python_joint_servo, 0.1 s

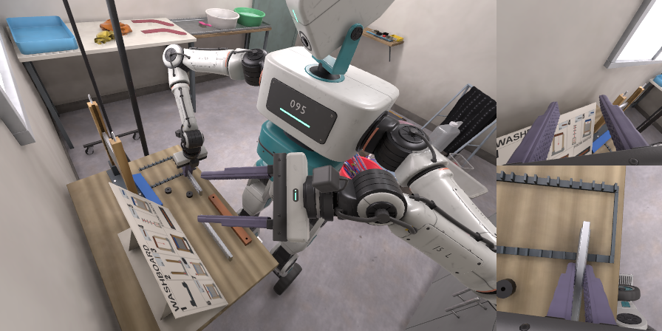R joints 69 68 -121 123 46 -71 -9, 253 -374 27, -4 -28 -96, -99 14 0, 13. L joints 77 63 -58 127 86 -43 46, 479 67 499, 52 -77 -38, -56 -64 52, 62. Torso joints 392. Base. Camera 632 261 832, -55 -44 -71, -71 69 13
right.servo_j([1.197, 1.181, -2.118, 2.142, 0.800, -1.240, -0.165])
right.gripper.move(0.013)
left.servo_j([1.351, 1.100, -1.016, 2.224, 1.508, -0.744, 0.810])
left.gripper.move(0.062)
torso.move(0.392)
base.move(0.000, 0.000, 0.000)

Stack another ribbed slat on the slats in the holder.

right.servo_j([1.205, 1.189, -2.115, 2.153, 0.805, -1.248, -0.169])
right.gripper.move(0.000)
